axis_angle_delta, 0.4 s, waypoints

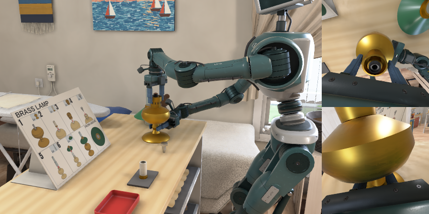R 556 9 58, 45 87 -17, 89 -46 0, 38. L 552 2 197, 1 0 -100, -43 -90 0, 67. Base. Camera 117 1373 566, 28 -92 -27, -96 -29 0

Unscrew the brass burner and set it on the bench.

right gripper: 2.8
left position: 0.0 0.0 0.1; rotation: 0.01 -0.01 -1.00 51.9
base: 0.0 0.0 0.0
